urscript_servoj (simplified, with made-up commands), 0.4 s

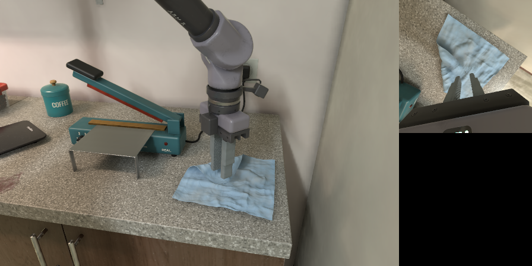R joints 2 68 62 -15 59 -11, 627 -21 921, 0 0 -100, -12 -99 0, 26. Torso joints 262. Camera 249 -411 1293, 56 69 -46, 77 -63 -1
servoj([0.0372, 1.1903, 1.0788, -0.2672, 1.0216, -0.1911])
rq_move(195)
set_torso([0.262])

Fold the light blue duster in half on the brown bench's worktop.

servoj([0.0443, 1.2744, 0.9586, -0.2863, 1.0619, -0.3299])
rq_move(188)
